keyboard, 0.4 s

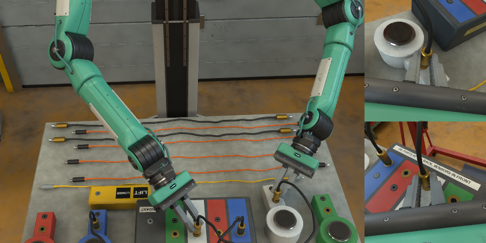R 28 990 580, 57 52 -63, -74 -1 -67, 15. L 258 1036 707, -51 51 -69, -80 1 60, 15. Base. Camera 1108, 0 73 68, 100 0 0

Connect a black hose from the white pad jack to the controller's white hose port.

R> f7 i1 x15 L> f8 s1 i1 x15
